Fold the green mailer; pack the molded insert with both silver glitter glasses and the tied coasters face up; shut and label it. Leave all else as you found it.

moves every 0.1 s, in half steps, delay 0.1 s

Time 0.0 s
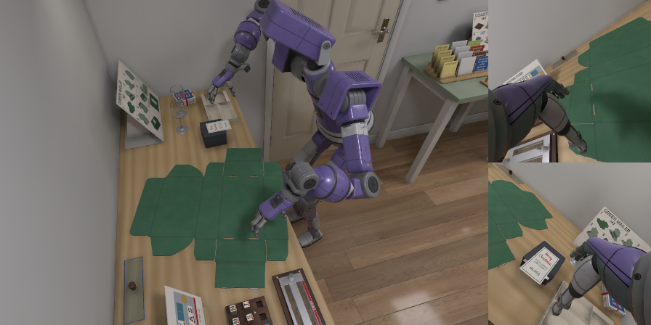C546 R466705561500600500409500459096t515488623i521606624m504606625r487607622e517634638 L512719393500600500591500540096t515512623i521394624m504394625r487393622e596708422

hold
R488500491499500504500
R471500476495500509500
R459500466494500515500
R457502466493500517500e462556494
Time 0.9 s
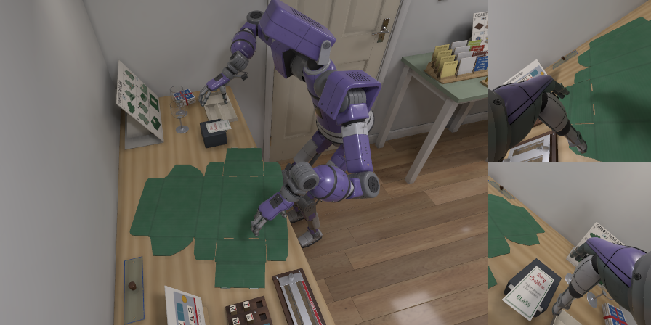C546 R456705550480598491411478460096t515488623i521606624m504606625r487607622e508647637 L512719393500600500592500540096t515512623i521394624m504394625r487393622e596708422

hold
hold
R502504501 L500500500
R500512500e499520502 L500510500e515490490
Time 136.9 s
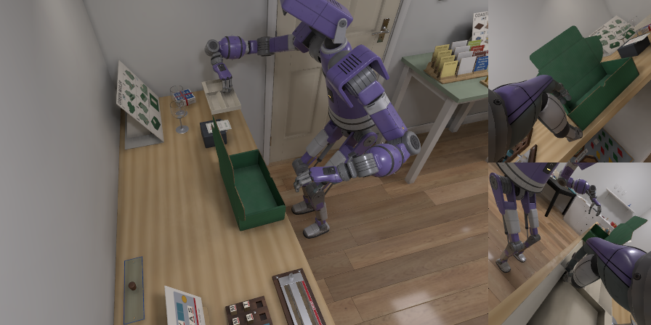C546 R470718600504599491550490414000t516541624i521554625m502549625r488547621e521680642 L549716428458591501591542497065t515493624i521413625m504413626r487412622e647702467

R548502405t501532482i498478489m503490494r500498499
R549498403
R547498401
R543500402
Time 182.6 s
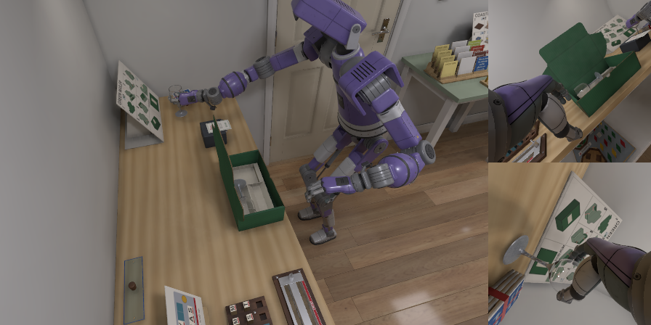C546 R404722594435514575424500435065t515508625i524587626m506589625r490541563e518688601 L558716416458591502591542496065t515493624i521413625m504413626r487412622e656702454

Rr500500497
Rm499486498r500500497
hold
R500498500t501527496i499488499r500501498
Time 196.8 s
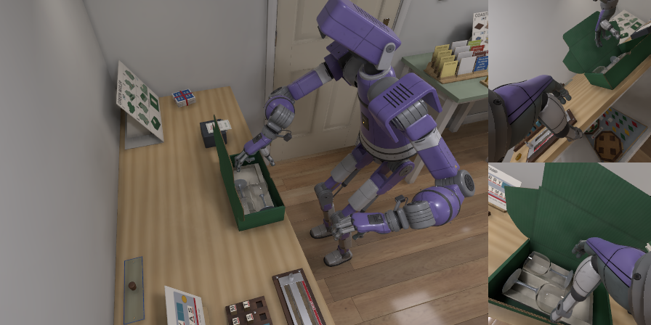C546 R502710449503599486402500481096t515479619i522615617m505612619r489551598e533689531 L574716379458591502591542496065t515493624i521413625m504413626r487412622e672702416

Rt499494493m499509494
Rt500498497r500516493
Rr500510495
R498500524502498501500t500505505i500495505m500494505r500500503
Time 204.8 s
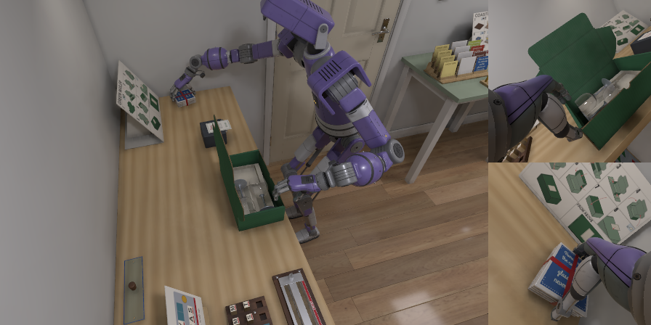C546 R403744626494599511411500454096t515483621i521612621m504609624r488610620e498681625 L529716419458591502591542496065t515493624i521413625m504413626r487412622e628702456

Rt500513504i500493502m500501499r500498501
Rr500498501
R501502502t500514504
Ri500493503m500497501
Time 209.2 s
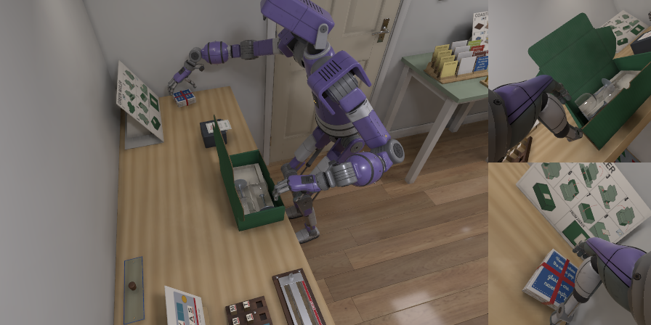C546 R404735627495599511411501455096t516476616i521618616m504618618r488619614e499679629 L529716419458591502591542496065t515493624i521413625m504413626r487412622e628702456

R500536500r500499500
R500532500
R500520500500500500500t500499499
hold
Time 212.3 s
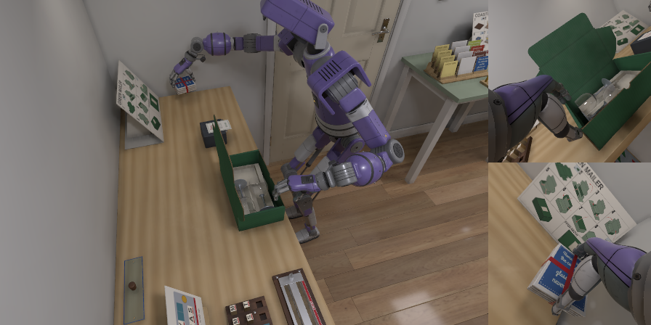C546 R407721625495599511411501455096t516488623i521609622m504608624r488608620e503673637 L529716419458591502591542496065t515493624i521413625m504413626r487412622e628702456

hold
hold
R501494498
hold
R501494498
Rt499539504i500477506m499487502
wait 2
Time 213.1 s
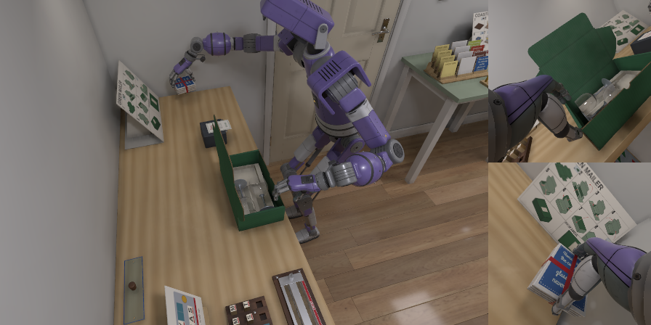C546 R407721625495599511411501455096t516488623i521610622m504608624r488608620e503673637 L529716419458591502591542496065t515493624i521413625m504413626r487412622e628702456

B500501500
B499503500
B498506500
B497510500
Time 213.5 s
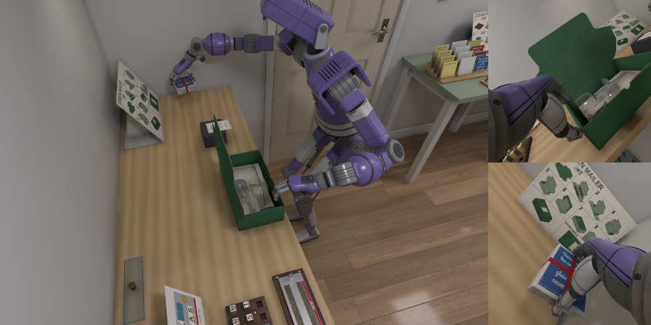C546 R407721625495599511411501455096t515487623i521610622m504608624r488608620e504673636 L529716418458591502591542496065t515493624i521413625m504413626r487412622e628702456

B496514500
B495517500
B494519500
B493522500
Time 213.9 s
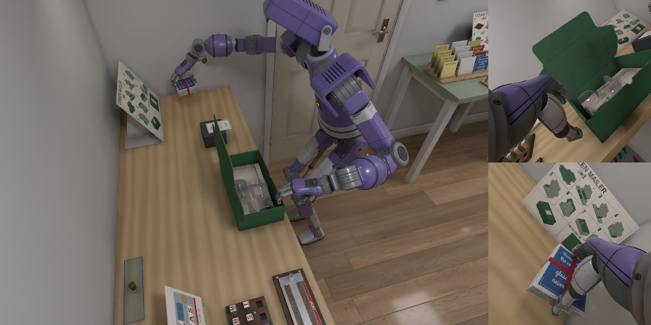C546 R410721620495599511411501455096t515487623i521610622m504608624r488608620e507673632 L532716414458591502591542496065t515493624i521413625m504413626r487412622e631702451

Rt498539503r501495501 B492525499
B491528499
B490530500
B490532500
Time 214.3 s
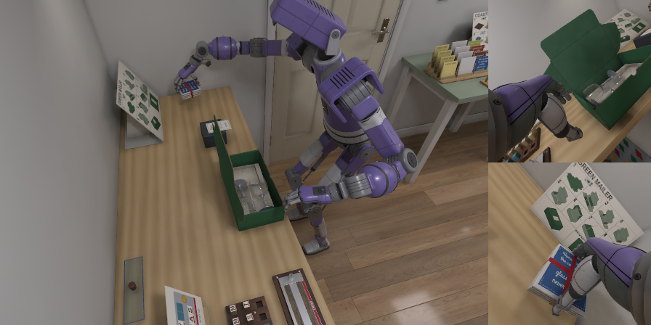C546 R416721612495599511411501455096t515488623i521610622m504608624r488608620e513673623 L538716405458591502591542496065t515493624i521413625m504413626r487412622e637702442

B489534500
B489536499
B488537500
B488539500
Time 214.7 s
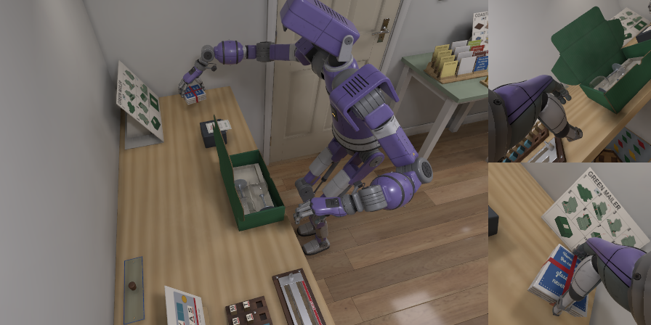C546 R424721599495599511411501455096t514488623i521610622m504608624r488608620e521673610 L546716392458591502591542496065t515493624i521413625m504413626r487412622e645702429

B488539500
Rt500538503i500477505 B487540499
B487541499
B487542499
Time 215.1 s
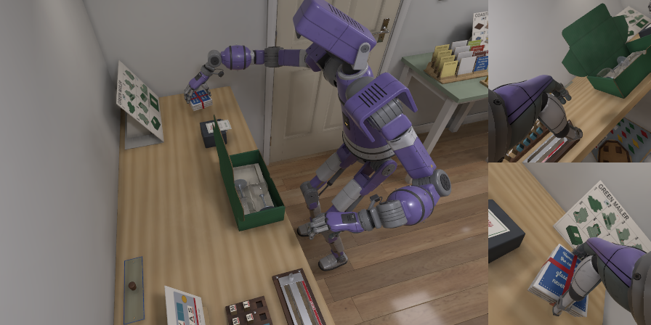C546 R434721585495599511411501455096t514488623i521609622m504608624r488608620e530673596 L555716378458591502591542496065t515493624i521413625m504413626r487412622e654702415

B487541500
Rt501539504i500479505m500487502 B488539500
B488539500
B488539499
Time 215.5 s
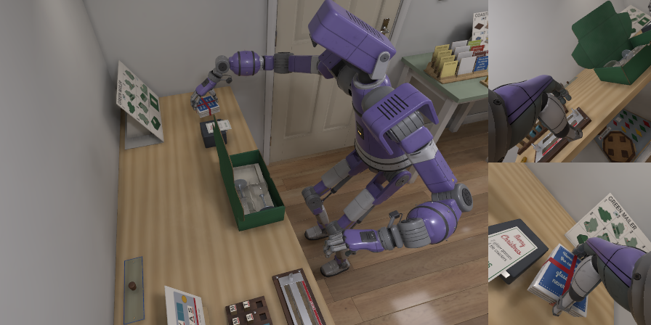C546 R444721569495599511411501455096t514487622i521609623m504608624r488608620e540673581 L565716363458591502591542496065t515493624i521413625m504413626r487412622e664702400

B488537499
B489535500
B489533500
B490531500
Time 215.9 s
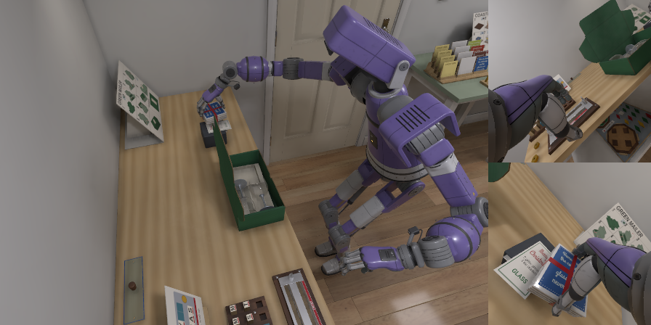C546 R453721556495599511411501455096t515487623i521609623m504607624r488608620e549673567 L574716349458591502591542495065t515493624i521413625m504413626r487412622e673702386

B491530500
B492527500
B492524499
B493520499
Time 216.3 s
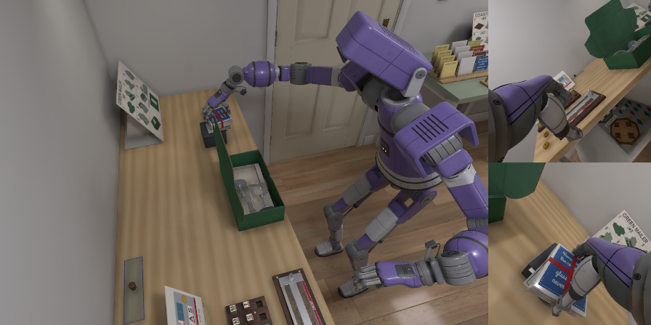C546 R459721546495599511411501455096t515487623i521609623m504607624r488608620e556673556 L580716339458591502591542495065t515493624i521413625m504413626r487412622e680702374

B494518500
B496515500
B497512500
B497509500
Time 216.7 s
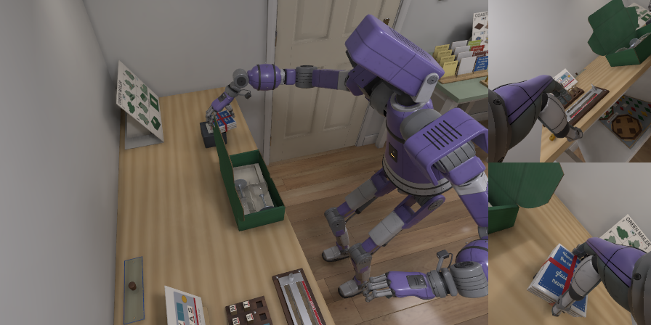C546 R465721538495599511411501455096t515487623i521609623m504607624r488608620e561673549 L586716331458591502591542495065t515493624i521413625m504413626r487412622e684702368

B498505500
hold
hold
hold
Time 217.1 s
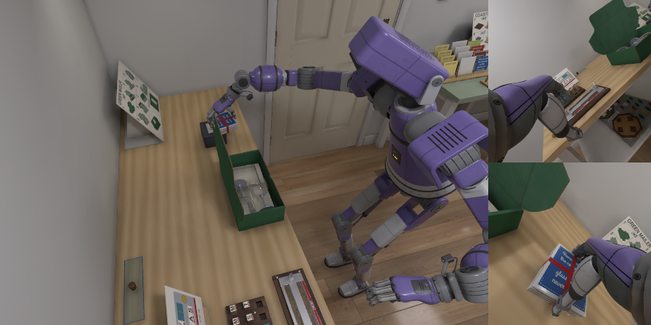C546 R466721536495599511411501455096t515487623i521609623m504607624r488608620e563673547 L587716329458591502591542495065t515493624i521413625m504413626r487412622e686702365

hold
Rt501538504r499495502
hold
hold
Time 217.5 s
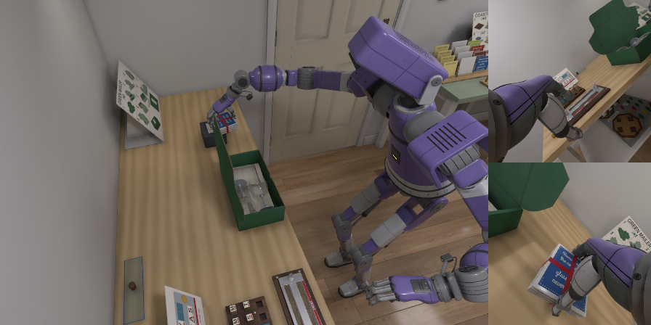C546 R466721536495599511411501455096t515487623i521609623m504607624r488608621e562673547 L587716329458591502591542495065t515493624i521413625m504413626r487412622e686702365

R528490472500504500500r500493502
R556482445500508500500
R572480430500510500500
R572480432500512500500t499539504i500480505r500492502
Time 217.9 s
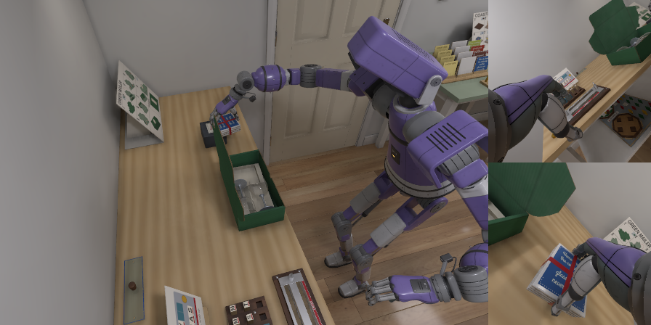C546 R471720531495599512409501458096t516487623i521609623m504607625r487607621e567672552 L586716329458591502591542495065t515493624i521413625m504413626r487412622e686702365

R570482432498512499500
R568480433498510499500
R571480430498510499500
R570480432500510500500
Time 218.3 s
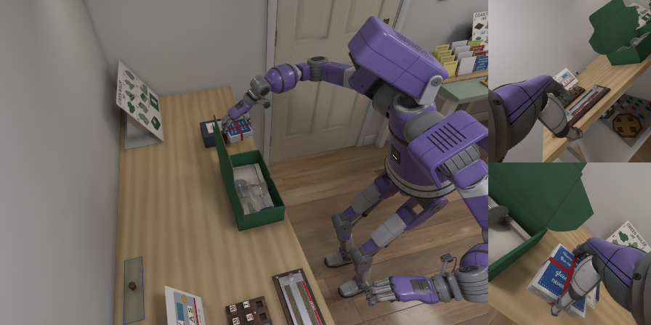C546 R486717516496599512406500465096t517487623i521609623m504607625r487607621e575667558 L587716329458591502591542495065t515493624i521413625m504413626r487412622e686702365

R570480432500510500500t498539504r501492502
R565480437500510500500
R542486459
hold
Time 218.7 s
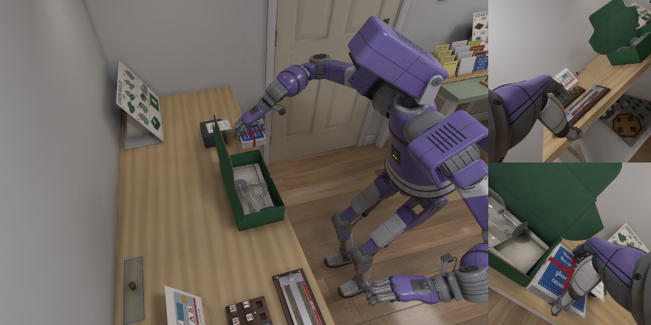C546 R500713502496599512404499472096t516487623i521609623m504607625r488607621e577666559 L587716329458591502591542495065t515493624i521413625m504413626r487412622e686702365

Rt497539504
hold
hold
hold
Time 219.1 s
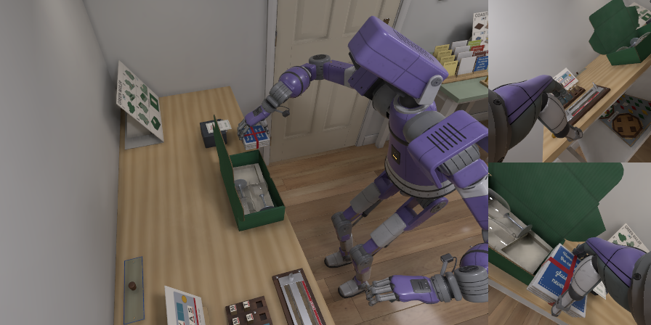C546 R502713501496599512404500473096t516487622i521609623m504607625r488607621e577667559 L587716329458591502591542495065t515493624i521413625m504413626r487412622e686702365

R485494457496504501500
R471492416493506502500e441560441
R462498395493506504500e430566423
R461506405495504505500e440554424
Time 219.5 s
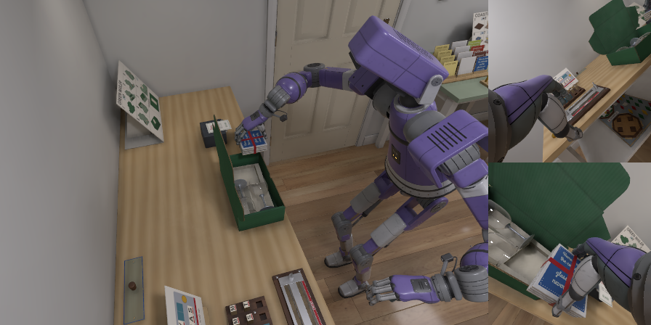C546 R498712490496600509403498476096t515486622i521608623m504607625r488607621e571673553 L587716329458591502591542495065t515493624i521413625m504413626r487412622e686702366

R468524419495502505500e458548433
R473538439495502505500e476538450
R486554467495500505500e498530477
R496560484493500504500e514528495
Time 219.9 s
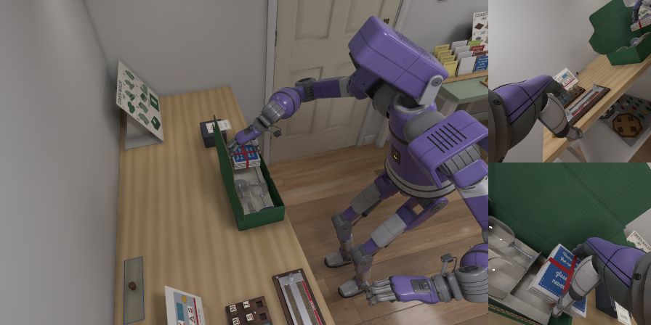C546 R492719474493600505403495478096t515486622i521608623m504607625r488607621e561683540 L587716329458591502591542495065t515493624i521413625m504413626r487412622e686702365

R501556496495500505500e518522503
R503546497495500503500
R504536493
R505526491498500501500
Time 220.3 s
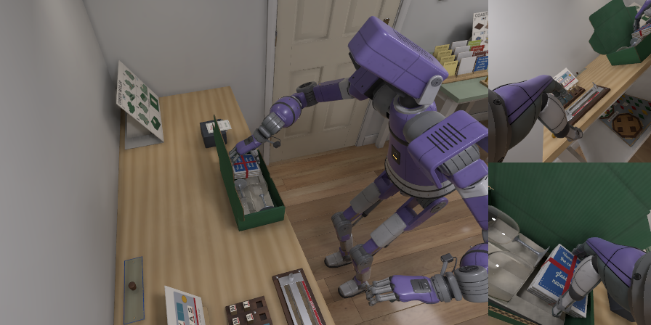C546 R491731473491600502403492478096t515486622i521608623m504607625r488607621e564688539 L587716329458591502591542495065t515493624i521413625m504413626r487412622e686702365

R504524493
R502520499499500502500
R509512506
R513502514
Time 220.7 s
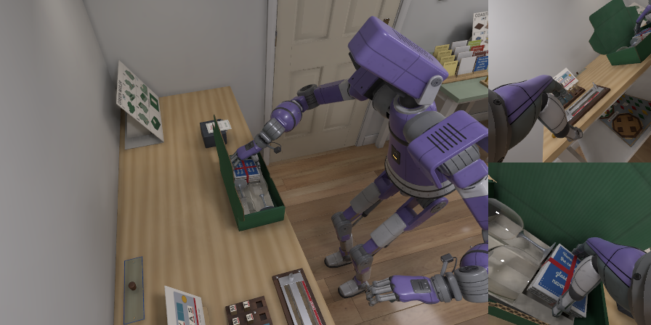C546 R492736472490600501403491478096t515486622i521608623m504607625r488607621e565691538 L587716329458591502591542495065t515493624i521413625m504413626r487412622e686702365

R508500508505500497500
R502506501512500493500
R497508495515500492500
R498508493512498493500
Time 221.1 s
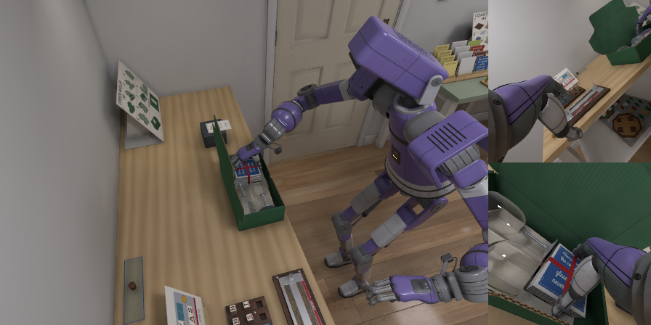C546 R493737473492600505403494478096t515486622i521609623m504607625r488607621e565691538 L587716329458591502591542495065t515493624i521413625m504413626r487412622e686702365

R499504496507498496500
hold
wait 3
R501496502
hold
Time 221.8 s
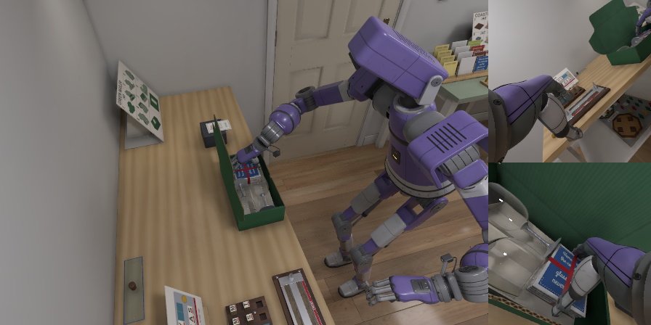C546 R493739472496599510403498477096t515486622i521609623m504607625r488607621e563692535 L587716329458591502591542495065t515493624i521413625m504413626r487412622e686702365

hold
hold
R501502498
R497508495
R488506484500492500500
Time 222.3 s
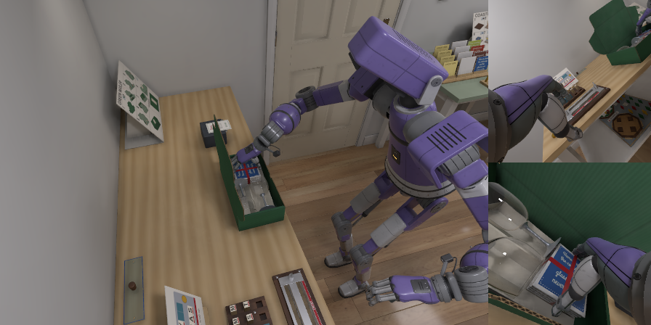C546 R493739473496599510403498478096t515486622i521609623m504607625r488607621e563692535 L587716329458591502591542495065t515493624i521413625m504413626r487412622e686702365

R481498476500486500500
R485494479500488500500
R496496493
R505500503500500500500
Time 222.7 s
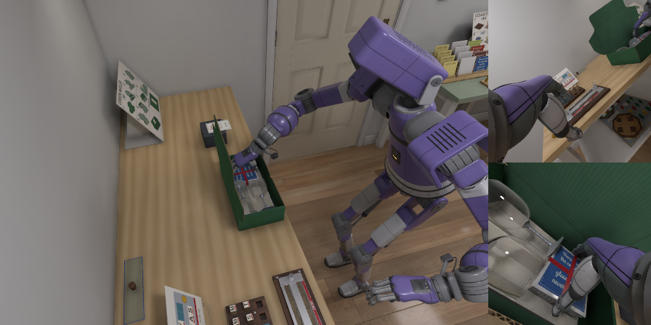C546 R490741469496599510404499471096t515486622i521609623m504607625r488607621e561693532 L587716329458591502591542495065t515493624i521413625m504413626r487412622e686702365

R510508509500504500500t499529504i501486504m499490501r501495501
Rt499510503i500495502m500497501r500498500
R503500503t500499500i500501500m500501500r500501500
Rt500499500i500501499m500501499r500501500
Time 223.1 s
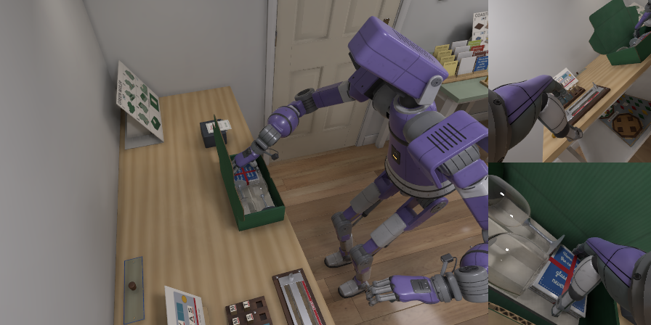C546 R491742470496599510404499472096t516486622i521609623m504607625r488607621e562693532 L587716329458591502591542495065t515493624i521413625m504413626r487412622e686702365

Rt500499500i500501499m500502499r500502499
Ri500501498m500502498r500502498
Rt500496498i500505496m500506496r500506497
Rt500494496i500506496m500506496r500506497
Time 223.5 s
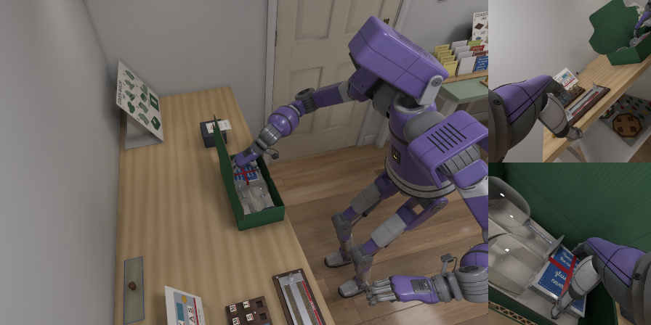C546 R491742470496599510404499472096t516484622i521611621m504610624r488609620e562693533 L587716329458591502591542495065t515493624i521413625m504413626r487412622e686702365

Rt500496497i500503498m500504498r500503498
Rt499499499i500499501m500499501
Rt499501500i500497502r500499500
Ri500497502
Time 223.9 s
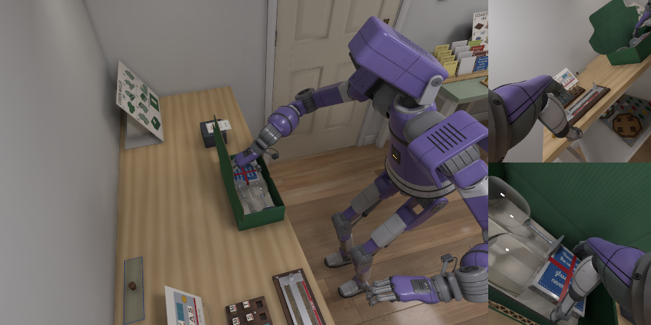C546 R491742470496599510404499472096t516479618i521616618m504615620r488614617e562693533 L587716329458591502591542495065t515493624i521413625m504413626r487412622e686702365

hold
hold
R500486500
R500470500t500501500
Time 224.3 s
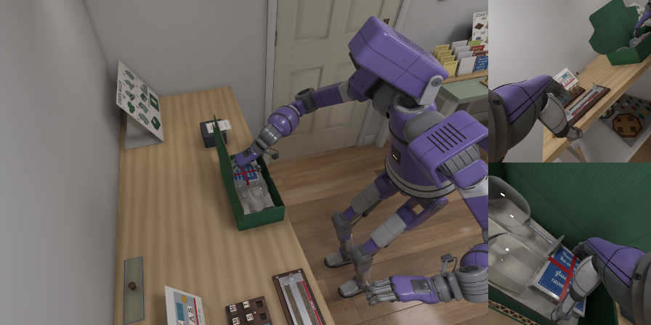C546 R491742470496599510404499472096t515480619i521613620m504613622r488614617e562693533 L587716329458591502591542495065t515493624i521413625m504413626r487412622e686702365

R500456500
R500450500
R502444501e488476507
R504438501e487472509
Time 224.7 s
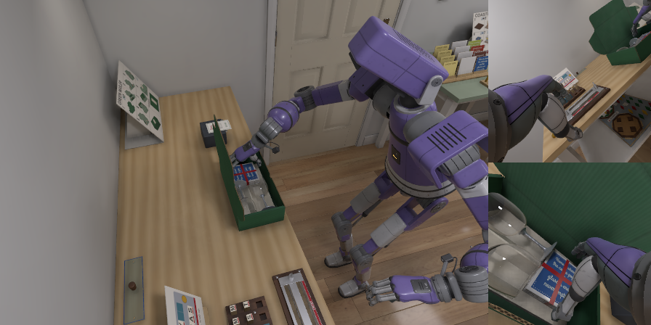C546 R491734470496599510404499472096t515481619i521613620m504613622r488614617e561690534 L587716329458591502591542495065t515493624i521413625m504413626r487412622e686702365

R506430502e488472507
R506434502e488476505
R502458501
R500486500
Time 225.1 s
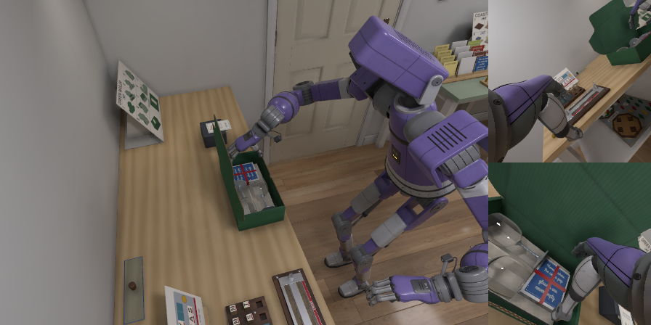C546 R492719471495599510404498472096t515481619i521613620m504613622r488614617e559685535 L587716329458591502591542495065t515493624i521413625m504413626r487412622e686702365

R500498500
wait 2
Rt500500501i500499501
Rt500502502i500497502m500498501r500499501
Rt500506504i500495504m500496503r500497502
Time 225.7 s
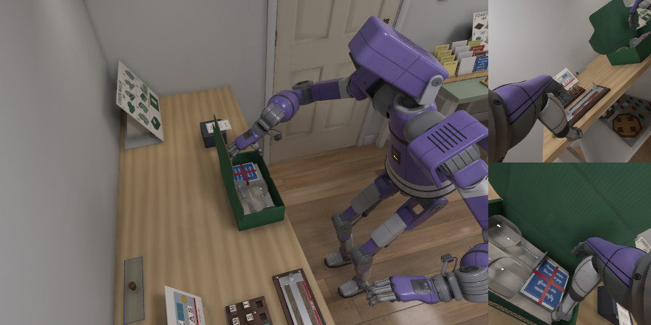C546 R492718471496599510404499472096t515481619i521612621m504613622r488614617e558684535 L587716329458591502591542495065t515493624i521413625m504413626r487412622e686702365

Ri500494503m500494503r500495503
Rt500505502r500494503
Rm500497501
hold
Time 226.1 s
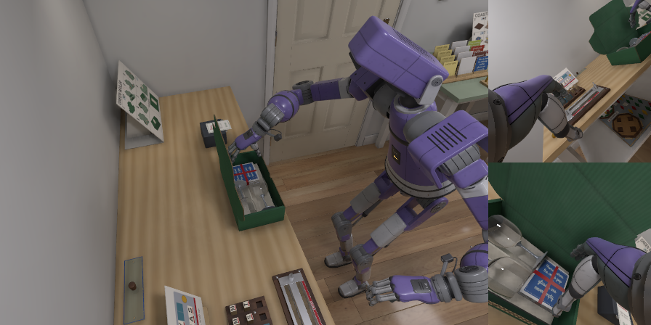C546 R492718471496599510404499472096t515487623i521606624m504607625r488608621e558684535 L587716329458591502591542495065t515493624i521413625m504413626r487412622e686702365

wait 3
B500497500
B501492500
B502485500
B502479500
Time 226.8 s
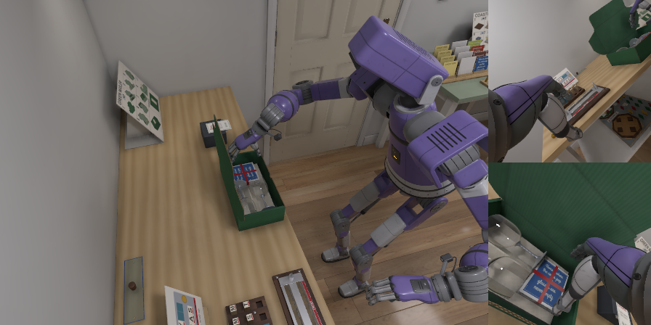C546 R492718472496599511404499472096t515488623i521606624m504606625r488607621e558684537 L586717330458591502591542495065t515493624i521413625m504413626r487412622e685702367

B503473501
B503469501
B504466500
B504465500
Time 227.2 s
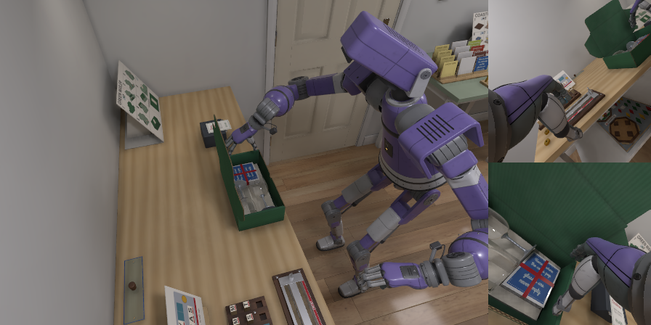C546 R489718480496599510404499472096t515488623i521606624m504606625r488607621e554684546 L583716338458591502591542495065t515493624i521413625m504413626r487412622e681702377

B504464501
B503466501
B503469500
B503473500
